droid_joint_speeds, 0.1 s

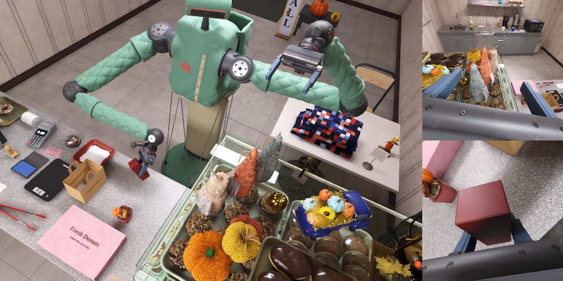R joints 65 32 -95 124 -153 96 134, 625 -21 88, 56 -11 -82, -57 -77 -28, 51. L joints 36 93 21 125 -90 74 23, 523 499 840, 93 -13 -35, -19 -97 -16, 110. Torso joints 767. Camera 1230 536 1313, -62 -20 -76, -45 89 12

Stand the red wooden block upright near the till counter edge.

[0.41, -0.18, -0.61, 0.05, -0.18, 0.08, -0.02, 0.62, 0.00, -0.01, 0.00, 0.01, -0.01, 0.01, 0.00, 0.00, 0.004]
